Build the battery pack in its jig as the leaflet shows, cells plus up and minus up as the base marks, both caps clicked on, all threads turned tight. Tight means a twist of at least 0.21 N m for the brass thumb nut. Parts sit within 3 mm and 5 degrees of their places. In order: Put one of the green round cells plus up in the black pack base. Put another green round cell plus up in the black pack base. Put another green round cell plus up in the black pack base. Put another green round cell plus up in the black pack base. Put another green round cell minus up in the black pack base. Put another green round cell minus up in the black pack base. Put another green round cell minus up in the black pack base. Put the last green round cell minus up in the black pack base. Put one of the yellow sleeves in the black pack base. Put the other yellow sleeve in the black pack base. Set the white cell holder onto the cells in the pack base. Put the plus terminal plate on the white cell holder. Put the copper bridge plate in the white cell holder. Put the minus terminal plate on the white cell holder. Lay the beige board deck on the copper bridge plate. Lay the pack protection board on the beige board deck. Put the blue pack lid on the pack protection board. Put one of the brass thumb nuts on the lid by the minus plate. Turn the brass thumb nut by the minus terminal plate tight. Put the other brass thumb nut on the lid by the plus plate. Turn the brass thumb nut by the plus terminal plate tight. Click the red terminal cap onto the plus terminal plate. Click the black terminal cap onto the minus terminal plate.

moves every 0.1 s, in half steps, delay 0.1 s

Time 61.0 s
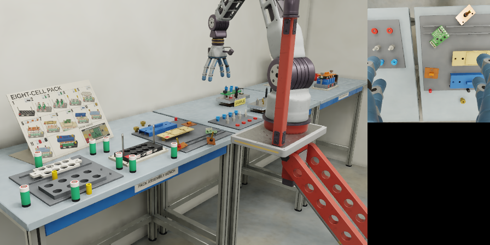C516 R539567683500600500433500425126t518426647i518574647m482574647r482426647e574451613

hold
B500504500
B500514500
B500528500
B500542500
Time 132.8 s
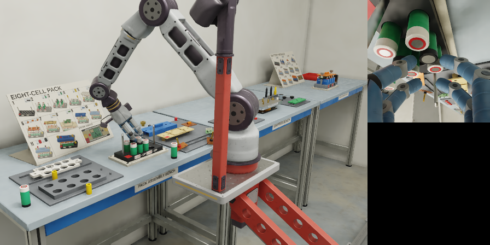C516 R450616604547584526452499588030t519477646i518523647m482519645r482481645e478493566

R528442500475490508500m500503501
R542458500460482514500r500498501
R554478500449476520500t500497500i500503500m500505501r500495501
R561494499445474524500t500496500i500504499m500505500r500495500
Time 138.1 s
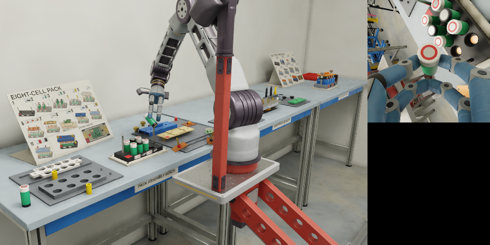C516 R467601616495571430497570572019t519484646i518519647m482504642r482494642e507493601

R441494537497566426500
R439492535499566428500
R441492537502566428500
R442492535502566428500
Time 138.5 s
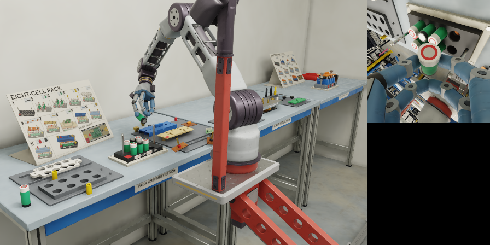C516 R455600623499571430563555555019t519484646i518519647m482504642r482494642e500500605

R445500532502562434500
R453514530502552442500
R465540521503540455500
R476572516503528469500
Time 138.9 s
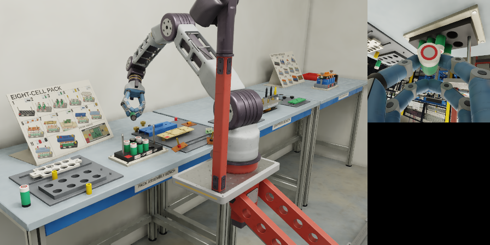C516 R444600630503571430597516520019t519484646i518519647m482504642r482494642e492510609

R486584508500516483500
R493572504501508493500
R499552501
R500540500
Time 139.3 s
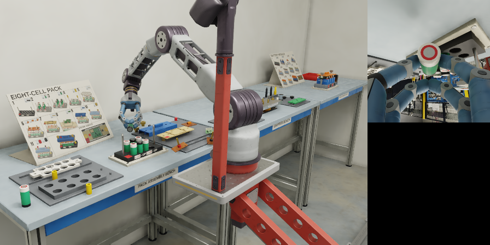C516 R440615633505571430600500506019t519484646i518519647m482504642r482494642e487521614

R500536500500500500500
R500532500
R501532501
R500534500
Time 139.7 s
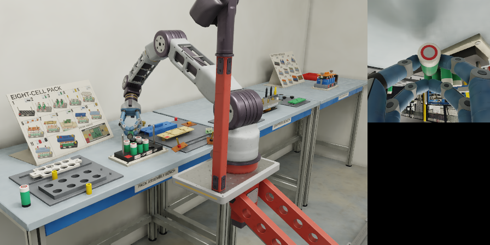C516 R440622633504571430600500506019t519484646i518519647m482504642r482494642e486525615

R500532500
R500530500
R500522500
R500512500
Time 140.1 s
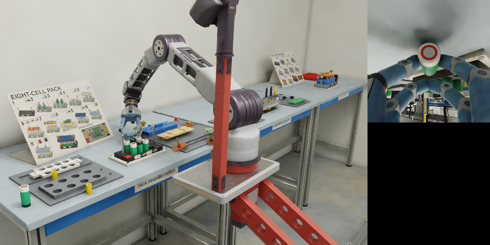C516 R440629633504571430600500506019t519484646i518519647m482504642r482494642e485529617

hold
hold
hold
Rt500513495i500479492m500488494r500512494
R500502500t500500499i500499500m500499500r500501500
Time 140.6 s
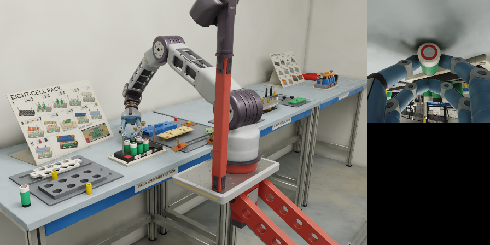C516 R440631633504571430600500506019t519484646i518519647m482504642r482494642e485530617

R500500500t500499500i500501500m500501500r500499500
hold
Rt500499500m500500499r500500499
Ri500500499m500500499r500499500
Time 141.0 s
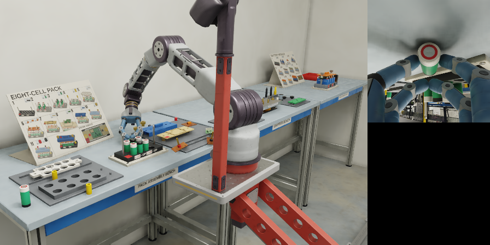C516 R440631633504571430600500506024t519481647i518521647m482507643r482492643e485530617

Rt500496499i500504499m500505500r500495500
Rt500492499i500508499m500514502r500487502
Rt500493500i500507500m500516503r500486503
Rt500497501i500503501m500513504r500488503
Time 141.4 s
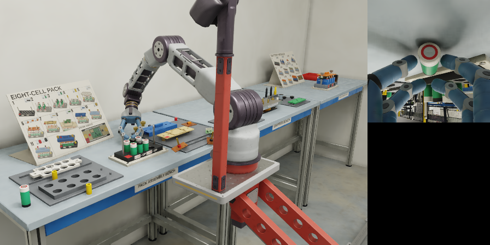C516 R440631633504571430600500506034t519476646i518526646m482514644r482485644e485530617

R500500500501500501500i500499501m500508503r500493502
R501500490510500501500m500504501r500496501
R503500477521500501500i500498500
R501502465534500503500
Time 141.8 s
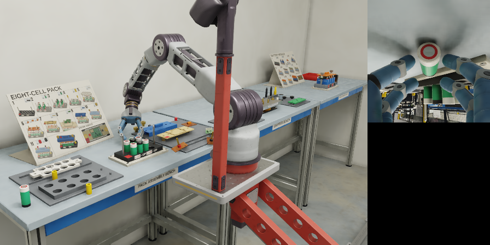C516 R441631632504574433600500506036t519474647i518526647m482524647r482476646e485528616

R503504460540500503500m500501500r500499500
R503502463535500501500
R503502475527498501500t500502500i500497500m500499500r500502500
R503502486516498501500t500506500i500494500m500495500r500505500
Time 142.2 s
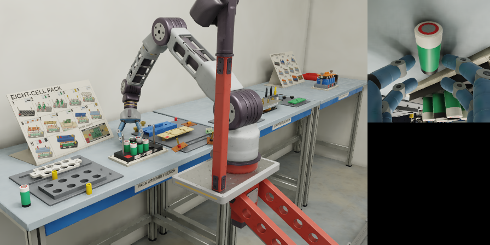C516 R441632625503588453600500506035t519475647i518526647m482525646r482475647e485513605

Rt500509500i500491500m500492500r500509500
R500502500t500506500i500494500m500490500r500505500
Rt500506500i500494500m500495500r500505500
Rt500500499i500499499m500495500r500504500
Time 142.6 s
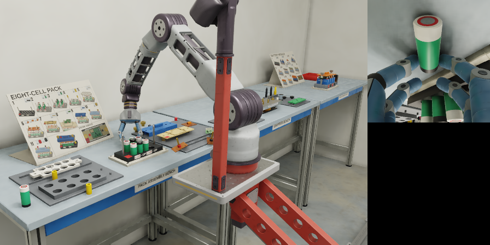C516 R441633624503591458600500507023t519481647i518520647m482517646r482482647e486509602

Rt500505498i500492497m500497498r500505498
hold
R500496500m500498499r500503499
R499482504
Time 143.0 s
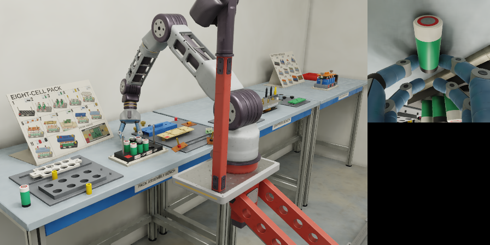C516 R441633624503590458600500507022t519482647i518519647m482513645r482487645e486509602

R499464513
R499454521
R499452527
R497458528
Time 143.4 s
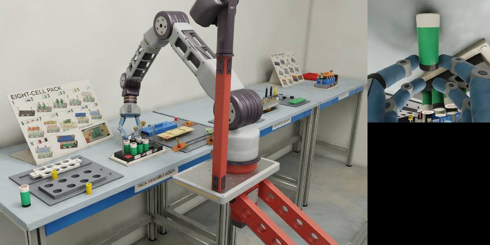C516 R441625627503591458600500507022t519482647i518519647m482513645r482488645e487507602

R499466527
R499482518
hold
hold
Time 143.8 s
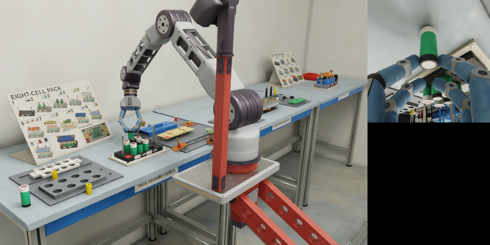C516 R441620631502591458600500507022t519482647i518519647m482513645r482488645e489506602

hold
R500480497500502500500t500508498i500490497m500497499r500503499
R503460494500506500500t500514495i500480493m500488495r500512495
R514452483501522501500t500522490i500470486m500478488r500522488
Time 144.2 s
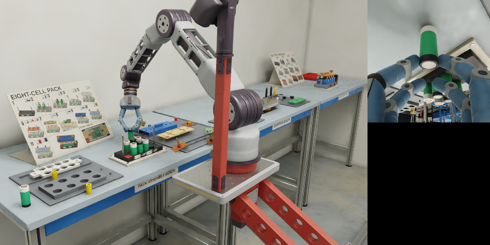C516 R441617631502590457600500506021t519482647i518519647m482512645r482489645e490505602

R527460470500538503500t500522490i500468485m500479489r500521489
R540466455496554504500i500470486m500485492r500516492
R545474446492562506500t500520491i500471487m500486493r500514493
R548478444489566506500t500519492i500472488m500487494r500513494
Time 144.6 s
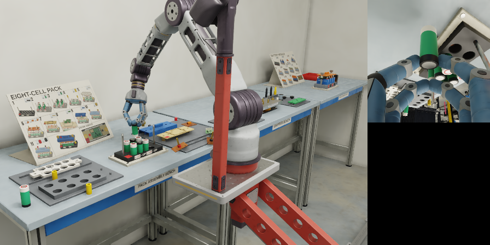C516 R446609624487590458597503476019t519483647i518519647m482506642r482495642e498494596

R547482448486562506500i500473488m500488494r500512494
R538490456486552506500t499518493i500474489m500488495
R527502468487538504500m500489495r500511495
R516520482492522500500t500517493i500475490m500490495r500510495
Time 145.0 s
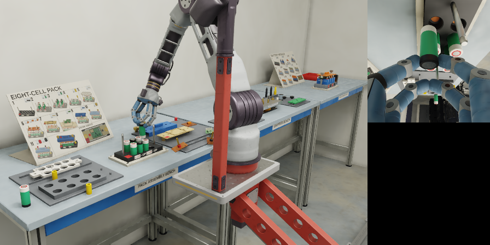C516 R454606614466585459579503439020t519483647i518519647m482506642r482495642e511483588

R509530492494510500500t500517493i500476490m500490495
R503524497t500516494i500477491m500491496r500509496
Rm500492496r500508496
Rt500515494i500478491r500507496
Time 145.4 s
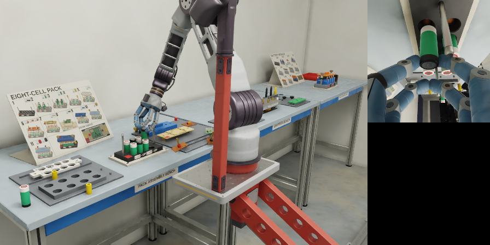C516 R456611612462583459574501433020t518483647i518519647m482506643r482495643e511484590

Ri500479492m500493497r500507497
Rt500514494i500480492m500494497r500506497
R499504501t500514495i500480493
R499508504m500495498
R499512504499500501500
R500512503
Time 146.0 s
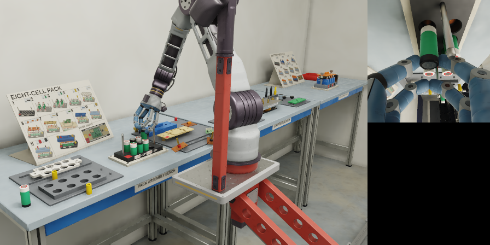C516 R455612612463583459574501433020t518483647i518519647m482506643r482494643e511485591

R500512503t500513495i500481493m500495498r500505498
R500510503t500512495m500496498r500504498
R500512500i500482493
R500512500i500483494m500497499r500503499
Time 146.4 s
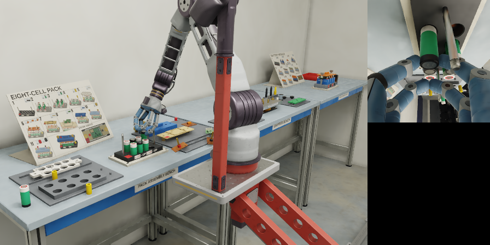C516 R455614613462583459574501433020t519483647i518519647m482506643r482494643e510486593

R500512500
R500510500i499482493r500504498
R500510500m500496498
R500512500
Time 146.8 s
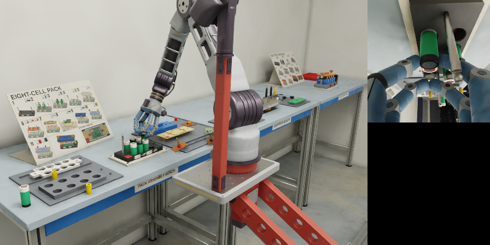C516 R455617613462583459574501433020t519483647i518519647m482507643r482494643e509487594

R500512500
R500510500
hold
hold
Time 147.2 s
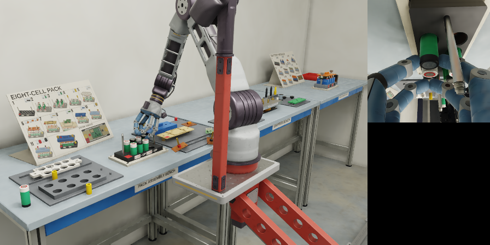C516 R455619613462583459574501433020t519483647i518519647m482506643r482494643e508489596

Rt500513495i499481493m500495498r500505498
Ri499480493
R500502500t500509497i499487496m500496499r500504499
R500504500t500502499i500497499m500499499r500501499
Rt500499500i500501500m500501500r500499500
hold
Rt500499500i500501500m500501500r500499500
R500500500t500499500m500501500r500499500
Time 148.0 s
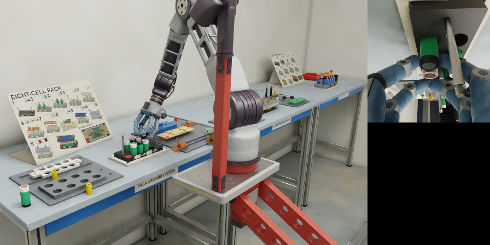C516 R455620613462583459574501433024t518481647i518521647m482508643r482493643e508489596

Rt500496500i500503500m500504500r500496500
Rt500495500i500504500m500510502r500490502
Rt500497499i500503499m500511502r500489502
Ri500500499m500510502r500490502
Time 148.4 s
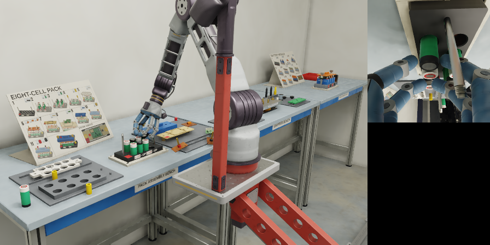C516 R455620613462583459574501433031t518477647i518524647m482513644r482487644e508489596

R500492500m500507502r500493502
R500472500t500501500i500498500
R500444500
R499414499
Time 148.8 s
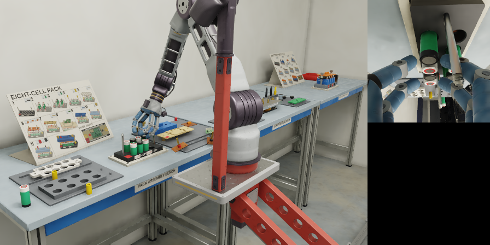C516 R455616613462583459574501433030t518477646i518523646m482522646r482479646e509488594

R497402494500496503500r500499500
R487412482504486507500
R476436465508474514500
R463466443514458520500
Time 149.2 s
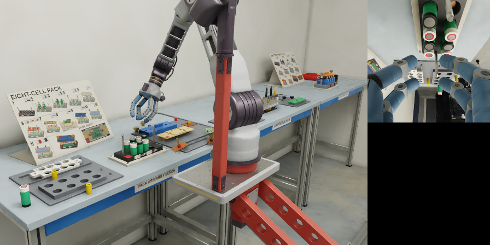C516 R453597610462583458578505438029t518478646i518522647m482522646r482478646e515479584

R453490428518446527500t500497500i500503500m500503500r500497500
R446506418520440531500t500495500i500505500m500505500r500495500
R448510416518440533500r500496500
R446514418520440534500
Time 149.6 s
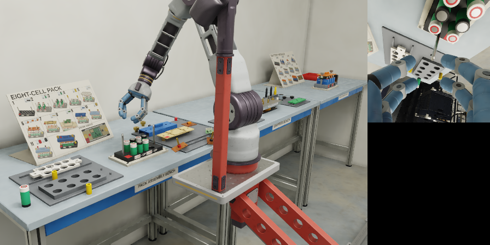C516 R444596595463581455593528474035t518474646i518525647m482525646r482475647e513477576

R448514416520442534500i500501500
R448514416520442534500
R448514416520442534500
R446514418520442537500
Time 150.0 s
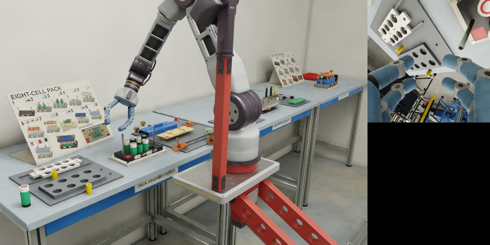C516 R432598578464580451585550519038t518473646i518527647m482527646r482473647e506478571

R446514418520442537500
R446514418520442537500
R448514416518444538500
R448512416518444538500
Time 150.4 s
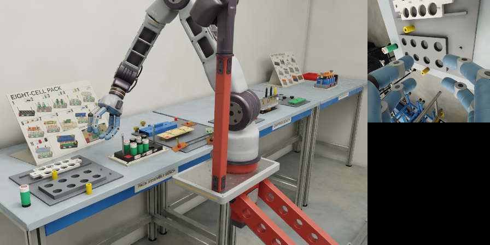C516 R421601560466578448554562557038t518473646i518527647m482527646r482473647e498480566

R446512418518444538500
R446514418518444541500
R446514418518444541500
R446514418518444541500
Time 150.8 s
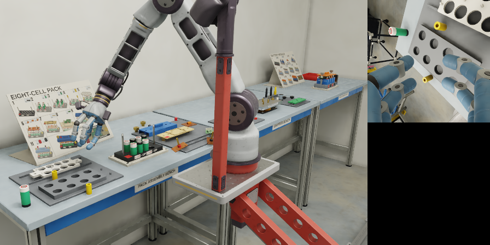C516 R410604543466576445508561579038t518473646i518527647m482527646r482473647e489483560

R446514418518444541500
R448512416517446542500
R448512416517446542500
R446514418517446542500
